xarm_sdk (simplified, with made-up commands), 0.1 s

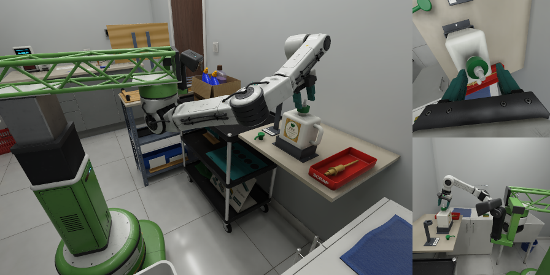R 905 -84 235, 33 -4 -94, 92 22 31, 60. Base. Camera 327 -780 553, 19 84 -51, 97 -24 -3
arm.set_servo_cartesian([904.8, -84.4, 235.4, 161.8, 6.2, 101.6])
arm.set_gripper_position(541)
base.move(0.0, 0.0, 0.0)

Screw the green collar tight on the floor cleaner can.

arm.set_servo_cartesian([905.6, -84.1, 224.4, 171.6, 8.8, 128.9])
